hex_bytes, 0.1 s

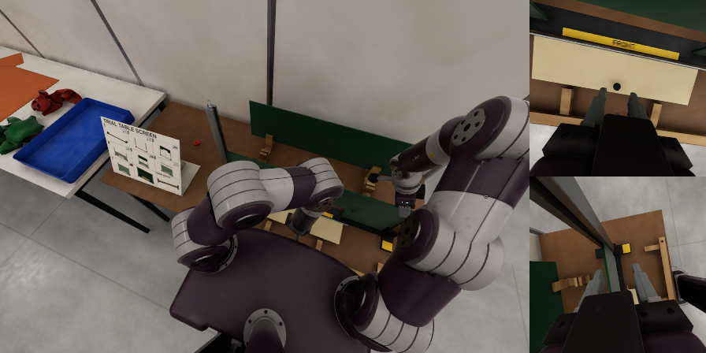R 465 645 260, 43 89 -17, -37 0 -93, 52. L 139 852 271, 13 94 32, 93 0 -36, 40. Base. Camera 1689, 0 86 50, 100 0 0

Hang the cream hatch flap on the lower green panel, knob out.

80080080080080080073A7F980485880080080091D800800800
